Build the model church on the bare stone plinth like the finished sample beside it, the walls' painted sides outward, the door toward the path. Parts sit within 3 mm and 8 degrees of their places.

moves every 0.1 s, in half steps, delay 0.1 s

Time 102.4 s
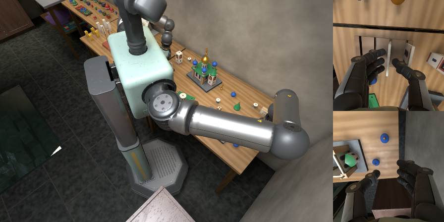C555 R606719366500600501569501427039t500471645i523527647m500528647r477528646e572613308 L479740531485599505572508569015t500517645i523485647m500484647r477485647e430628537

L499504497t500494500i500506500m500505500r500506500
Lt500494500i500506500m500505500r500506500
Lt500499500i500501500m500505500r500503500
Li500501499m500505500r500501499
Lm500503500
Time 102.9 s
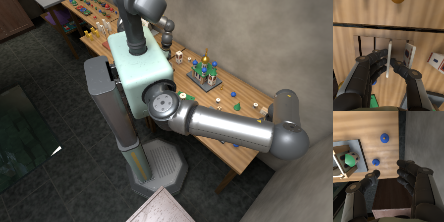C555 R606719366500600501569501427039t500471645i523527647m500528647r477528646e572613308 L479741531485599505572508569004t500511646i523491648m500490647r477491648e430628537

L498496499t500486494i500509497m500505498r500509497
L499484497t500475487i500514495m500510495r500515494
L500468496t500467480i500518492m500515492r500519492
L501444492500504500500m500515492r500518491
L505428487502510501500
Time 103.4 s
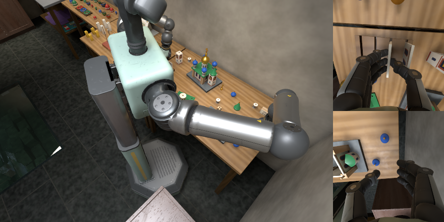C555 R606719366500600501569501427039t500471645i523527647m500528647r477528646e572613308 L479738530485599505572508569000t500510645i523492647m500492647r477493647e428628536

L510438480502512501500i500518491
L516456472500512500500
L522466468499512502500
Re499500502 L522466468500510500500e537474509
L527464455500516500500e551460508
